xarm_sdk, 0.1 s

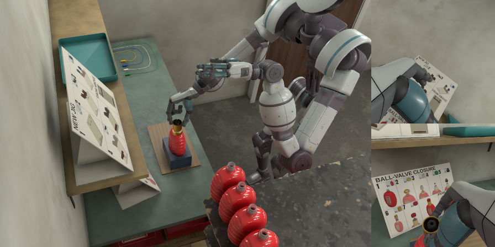R 734 -31 1057, 35 40 -85, 76 -65 1, 22, tips 22 28 153, 23 85 155, 9 56 79. L 634 24 1382, 61 -78 -14, -77 -54 -35, 119, tips 21 14 152, 30 -130 154, 6 -130 154. Base. Camera 1239 911 2188, -34 -59 -73, -88 48 3
right.set_servo_cartesian([733.6, -31.2, 1057.1, 179.3, -31.8, 50.1])
right.set_gripper_position(157)
right.move_thumb(21.6, 27.9, 153.2)
right.move_index(22.9, 84.8, 155.2)
right.move_middle(8.9, 55.7, 79.1)
left.set_servo_cartesian([633.7, 24.2, 1381.5, -112.4, -68.0, -120.8])
left.set_gripper_position(850)
left.move_thumb(21.4, 13.5, 151.9)
left.move_index(29.9, -129.6, 153.6)
left.move_middle(5.8, -130.1, 154.5)
base.move(0.0, 0.0, 0.0)

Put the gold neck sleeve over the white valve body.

right.set_servo_cartesian([733.6, -31.2, 1046.1, 179.3, -31.9, 50.1])
right.set_gripper_position(51)
right.move_thumb(22.6, 40.2, 151.1)
right.move_index(24.6, 72.7, 152.7)
right.move_middle(8.9, 55.8, 79.1)
left.set_servo_cartesian([633.7, 24.1, 1381.6, -112.3, -68.0, -120.9])
base.move(-0.1, 0.1, 0.0)
